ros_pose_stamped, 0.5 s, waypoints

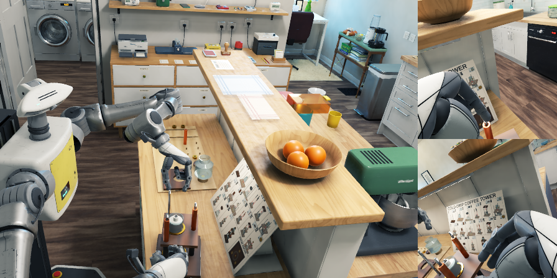R 525 -361 1090, -29 82 -50, 95 33 0, 19, tips 16 33 134, 25 69 135, 6 68 135, -11 69 131. L 534 -113 1130, 1 -43 -90, -100 4 -3, 20, tips 14 -25 134, 16 -76 136, 7 -47 80, -11 -43 71. Base. Camera 590 -1080 1888, 3 86 -50, 100 1 8
right_pose: {position: {x: 0.5247, y: -0.3606, z: 1.0900}, orientation: {x: -0.502, y: -0.704, z: -0.291, w: 0.410}}
right_gripper: {position: 0.0192}
right_thumb: {thumb_x: 0.0157, thumb_y: 0.0331, thumb_z: 0.1341}
right_index: {index_x: 0.0248, index_y: 0.0686, index_z: 0.1355}
right_middle: {middle_x: 0.0065, middle_y: 0.0682, middle_z: 0.1349}
right_ring: {ring_x: -0.0113, ring_y: 0.0693, ring_z: 0.1314}
left_pose: {position: {x: 0.5337, y: -0.1126, z: 1.1299}, orientation: {x: 0.675, y: -0.704, z: 0.161, w: 0.148}}
left_gripper: {position: 0.0205}
left_thumb: {thumb_x: 0.0144, thumb_y: -0.0249, thumb_z: 0.1339}
left_index: {index_x: 0.0162, index_y: -0.0764, index_z: 0.1356}
left_middle: {middle_x: 0.0069, middle_y: -0.0466, middle_z: 0.0796}
left_ring: {ring_x: -0.0110, ring_y: -0.0435, ring_z: 0.0715}
base: {forward: 0.0000, left: 0.0000, turn_left: 0.000}

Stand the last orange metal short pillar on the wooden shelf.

right_pose: {position: {x: 0.5241, y: -0.3605, z: 1.0902}, orientation: {x: -0.502, y: -0.704, z: -0.290, w: 0.410}}
right_gripper: {position: 0.0193}
right_thumb: {thumb_x: 0.0160, thumb_y: 0.0328, thumb_z: 0.1342}
right_index: {index_x: 0.0246, index_y: 0.0685, index_z: 0.1357}
right_middle: {middle_x: 0.0065, middle_y: 0.0684, middle_z: 0.1350}
right_ring: {ring_x: -0.0113, ring_y: 0.0694, ring_z: 0.1314}
left_pose: {position: {x: 0.5643, y: 0.0857, z: 1.1034}, orientation: {x: 0.697, y: -0.684, z: 0.162, w: 0.145}}
left_gripper: {position: 0.0203}
left_thumb: {thumb_x: 0.0140, thumb_y: -0.0250, thumb_z: 0.1339}
left_index: {index_x: 0.0160, index_y: -0.0761, index_z: 0.1356}
left_middle: {middle_x: 0.0066, middle_y: -0.0462, middle_z: 0.0794}
left_ring: {ring_x: -0.0110, ring_y: -0.0435, ring_z: 0.0716}
